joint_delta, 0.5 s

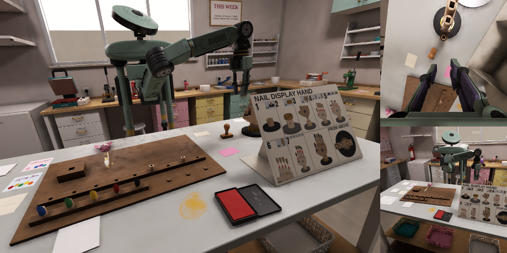R joints 3 118 -77 84 -63 104 -26, 587 365 243, 0 1 -100, 92 40 1, 30. Torso joints 610. Base. Camera 1282 -126 378, -89 31 -34, 34 94 -6

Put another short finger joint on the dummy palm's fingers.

R691455544630492491449500
